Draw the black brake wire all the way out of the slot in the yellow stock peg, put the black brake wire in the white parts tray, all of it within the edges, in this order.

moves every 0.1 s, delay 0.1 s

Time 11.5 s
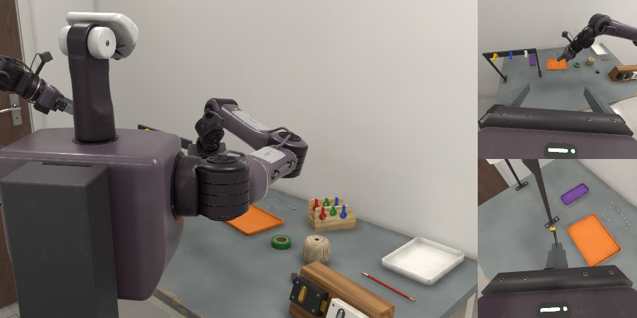C519 R475645642488581558598500521000e529597543 L399587600573555541548502412110e314586515

B497473513
B498477511
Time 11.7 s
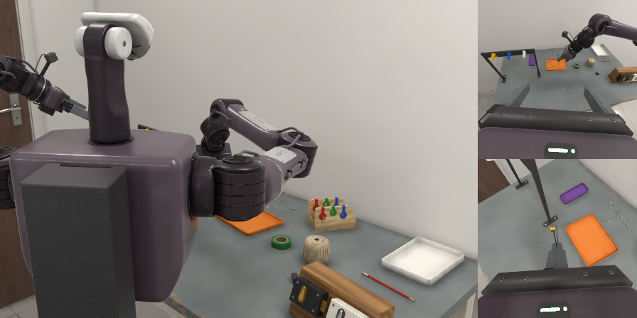C519 R477645641487581558597500523000e534597544 L402587598572555543550502413110e319586511

B498481509
B499486507
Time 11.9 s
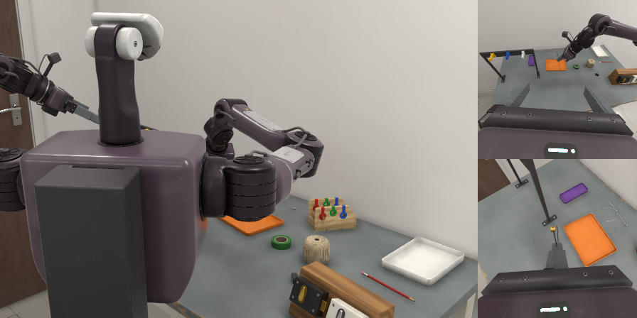C519 R479645640486581557597500524000e535597544 L404587596571555544551502414110e321586510

B499491504
hold
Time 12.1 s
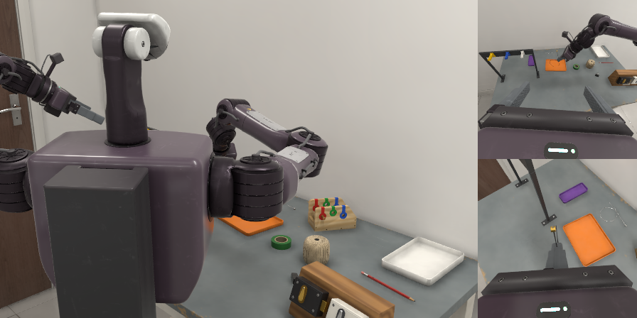C519 R480645640485581557597500525000e538597544 L406587596571555544552502414110e324586507

hold
hold
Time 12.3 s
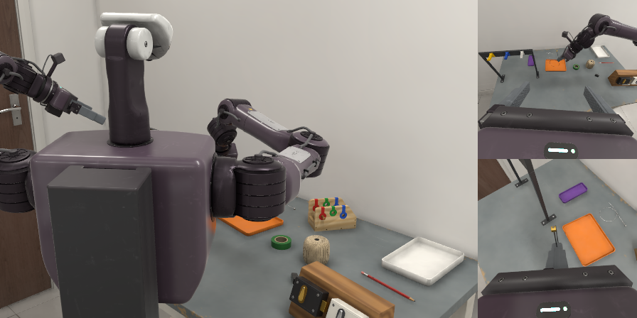C519 R480645640485581557597500525000e538597544 L406587596571555544552502414110e324586507

hold
hold
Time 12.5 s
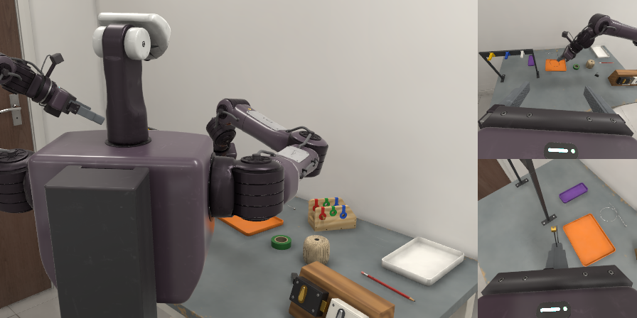C519 R479645640486581557597500525000e538597544 L405587596571555544552502414110e324586507

hold
hold
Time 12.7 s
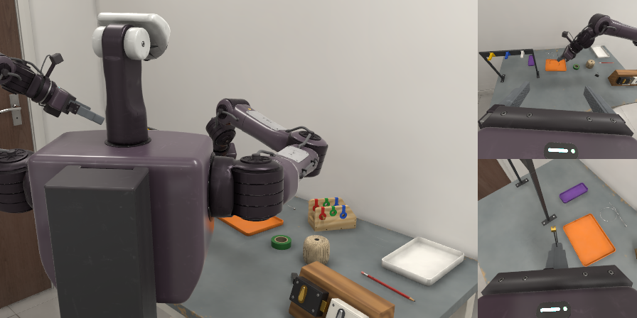C519 R480645640486581557597500525000e538597544 L405587596571555544552502414110e324586507

hold
hold
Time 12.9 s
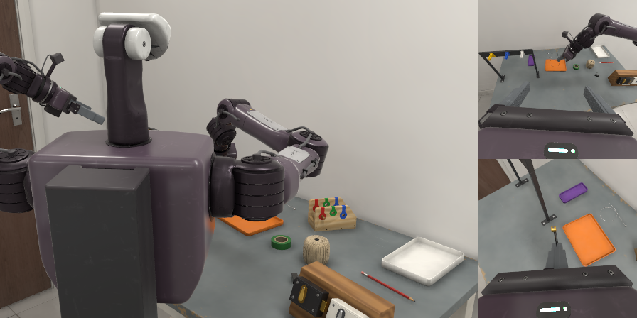C519 R480645640486581557597500525000e538597544 L405587596571555544552502414110e324586507

hold
hold
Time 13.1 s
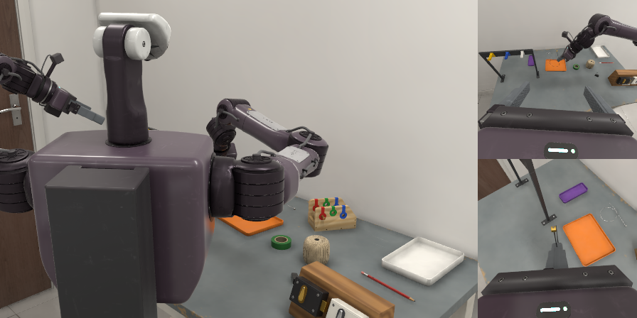C519 R480645640486581557597500525000e538597544 L405587596571555544552502414110e324586507

hold
hold
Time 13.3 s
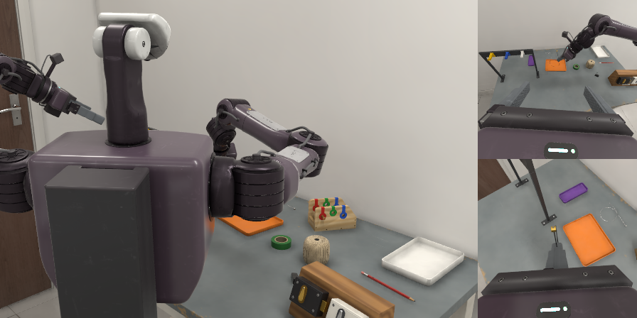C519 R480645640486581557597500525000e538597544 L405587596571555544552502414110e324586507

hold
hold
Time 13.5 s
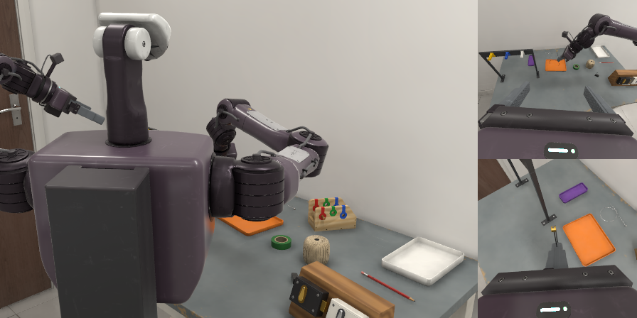C519 R480645640486581557597500525000e538597544 L405587596571555544552502414110e324586507

R503499498500501501500
R507499498500503501500
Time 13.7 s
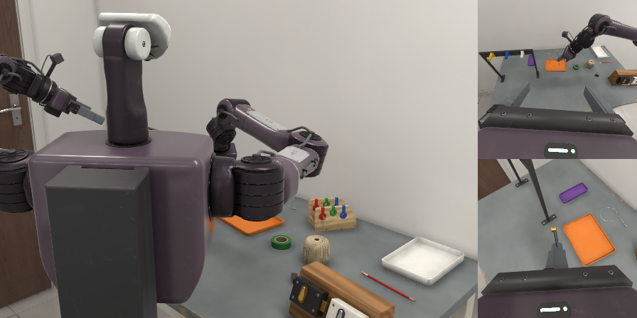C519 R480645640486581557597500524000e539597544 L405587596571555544552502414110e324586507

R512500497499506502500
R516500496498508504500
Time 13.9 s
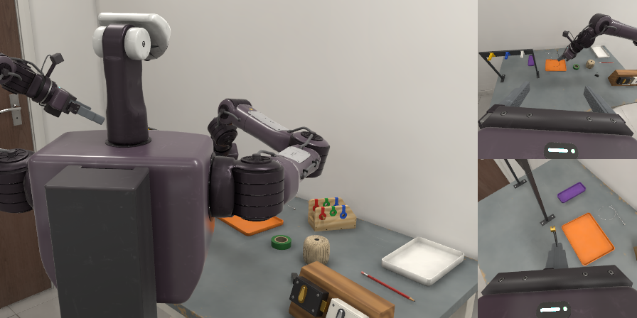C519 R481645640487581557598501522000e539597544 L405587596571555544552502414110e324586507

R521501495498510505500
R526501494498512506500
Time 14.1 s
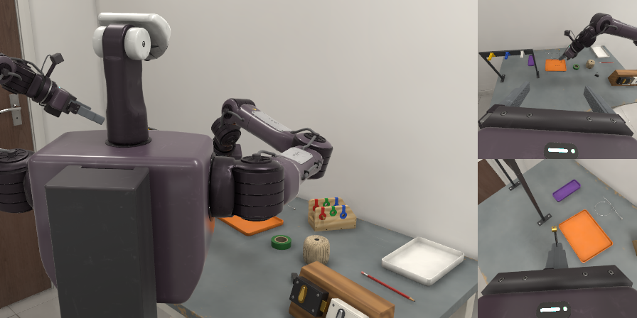C519 R487645639488581557599505513000e542598542 L405587596571555544552502414110e324586507

R529501493497514507500
R532501492497516507500
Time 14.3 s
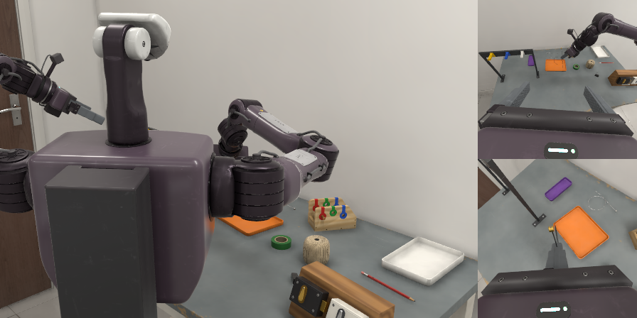C519 R491646638489582557599509505000e544598541 L405587596571555544552502414110e324586507

R533501492498517507500
R534502492498517507500
